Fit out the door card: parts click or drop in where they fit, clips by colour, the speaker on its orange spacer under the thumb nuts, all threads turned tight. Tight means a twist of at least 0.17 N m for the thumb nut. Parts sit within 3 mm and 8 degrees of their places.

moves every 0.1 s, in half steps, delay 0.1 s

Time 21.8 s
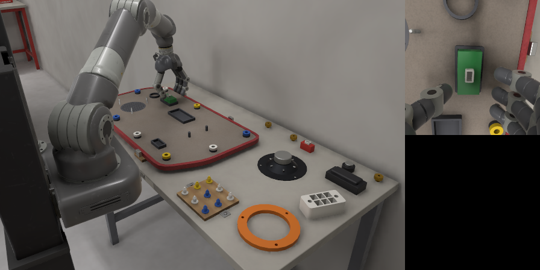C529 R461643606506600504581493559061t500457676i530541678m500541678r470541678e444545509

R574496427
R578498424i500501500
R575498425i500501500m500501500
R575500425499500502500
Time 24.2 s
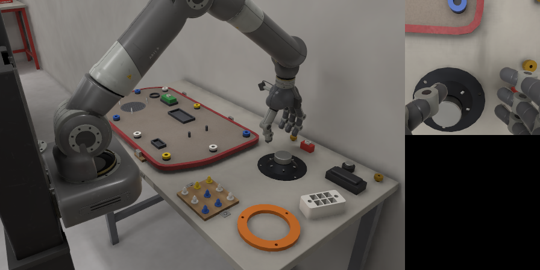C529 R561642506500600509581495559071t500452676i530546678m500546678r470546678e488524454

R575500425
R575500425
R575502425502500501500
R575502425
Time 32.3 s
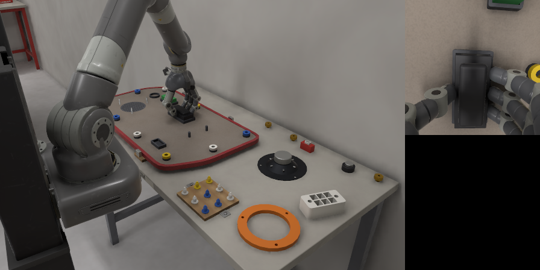C529 R472650573499599510580494559041t500466675i530531678m500531678r470531678e454523488

hold
R500494500
hold
Rt500523493i500487497m500487497r500487497
R499496497t500508498i500496499m500496499r500495499
R498498499t500499500i500501500m500501500r500501500
Rt500498500i500502500m500502500r500502500
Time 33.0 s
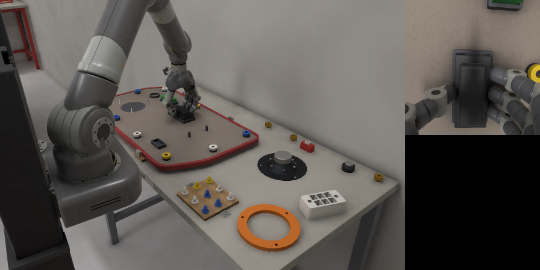C529 R472649573499600510580495559044t500465675i530532678m500532678r470532679e454523488

R500496500t500497500i500503500m500503500r500503500
R501486498t500496500i500504500m500504500r500504500
R501476498t500493500i500507500m500507500r500507500
R501468498t500495501
R500462500
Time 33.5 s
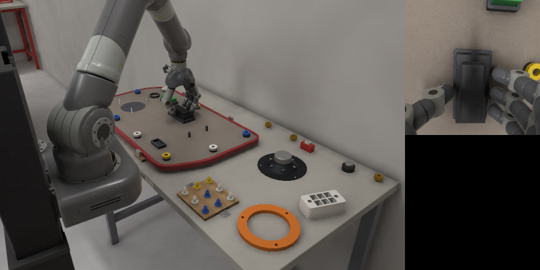C529 R472646573499600510580495559053t500461675i530536678m500537678r470537679e453521487

R500466500t500499500i500501500m500501500r500501499
R500474500
R500488500
hold
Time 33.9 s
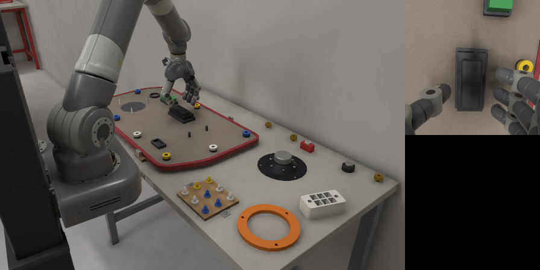C529 R472639573499600510580495559059t500458676i530540678m500540678r470540678e452519484

R500500500
hold
Ri500501500m500501500r500501500
Rt500488502i500512501m500512501r500512501
Rt500460500i500537500m500534499r500536500
Rt500438490i500563490m500557492r500563490
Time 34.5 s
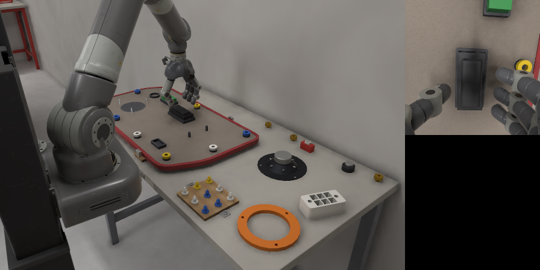C529 R472639573499600510580495559063t500456676i530542678m500542679r470542678e452519484

Rt500438482i500557487m500562484r500558487
Rt500456480i500542483m500541485r500543483
Rt500475485i500522487m500525486r500523487
Rt500489492r500511492
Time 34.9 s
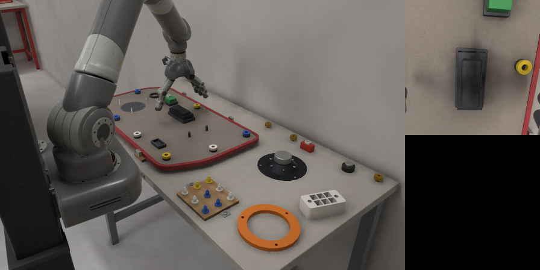C529 R472639573499600510580495559152t500393665i530607668m500607667r470608668e452519484

Rt500493495
hold
R501500498t500504504i500495502m500495502r500495502
R506500485500496500500t500514512i500487509m500487509r500487509
